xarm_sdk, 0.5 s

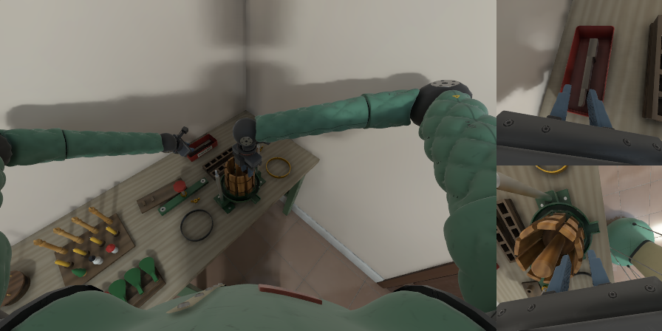R 602 7 225, -1 -1 -100, -74 -67 1, 29. L 870 320 73, 59 -20 -78, -67 -67 -33, 28. Base. Head 0 52. Camera 143 3 862, 61 0 -79, 0 -100 0
right.set_servo_cartesian([602.1, 6.8, 225.4, 179.4, 0.0, -48.0])
right.set_gripper_position(224)
left.set_servo_cartesian([870.1, 320.2, 72.9, -156.8, -32.1, -57.8])
left.set_gripper_position(218)
base.move(0.0, 0.0, 0.0)
head.move(0.0, 51.9)

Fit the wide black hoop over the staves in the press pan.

right.set_servo_cartesian([525.7, 69.3, 248.5, 179.5, 5.9, -64.6])
right.set_gripper_position(354)
left.set_servo_cartesian([767.6, 323.4, 136.5, -164.0, -20.2, -24.4])
left.set_gripper_position(323)
head.move(0.0, 51.8)
